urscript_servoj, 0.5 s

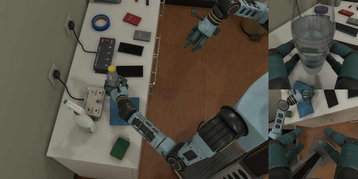R joints 69 28 -50 112 84 -89 132, 435 19 357, 11 56 -82, 58 -71 -40, 42, tips 19 -29 131, 19 29 131, -19 29 131, -19 -29 131. L joints 1 16 10 89 59 -35 43, 601 329 90, 90 -23 -38, -25 -97 0, 52, tips 19 33 131, 19 -35 131, -19 -36 131, -19 34 131. Torso joints 759. Camera 22 589 1314, 36 -23 -90, -58 -81 -2
servoj([1.2059, 0.4809, -0.8729, 1.9475, 1.4631, -1.5583, 2.3001]) # right
rq_move(160) # right
set_thumb([0.019, -0.029, 0.131]) # right
set_index([0.019, 0.029, 0.131]) # right
set_middle([-0.019, 0.029, 0.131]) # right
set_ring([-0.019, -0.029, 0.131]) # right
servoj([0.0135, 0.2864, 0.1808, 1.5600, 1.0248, -0.6094, 0.7514]) # left
rq_move(136) # left
set_thumb([0.019, 0.033, 0.131]) # left
set_index([0.019, -0.035, 0.131]) # left
set_middle([-0.019, -0.036, 0.131]) # left
set_ring([-0.019, 0.034, 0.131]) # left
set_torso([0.759])

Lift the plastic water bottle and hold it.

servoj([1.2095, 0.4780, -0.8756, 1.9470, 1.4591, -1.5622, 2.3126]) # right
rq_move(161) # right
servoj([0.0159, 0.2927, 0.2049, 1.6656, 0.9334, -0.6887, 0.8759]) # left
rq_move(174) # left
set_thumb([0.019, 0.026, 0.130]) # left
set_index([0.019, -0.021, 0.129]) # left
set_middle([-0.019, -0.022, 0.129]) # left
set_ring([-0.019, 0.020, 0.129]) # left
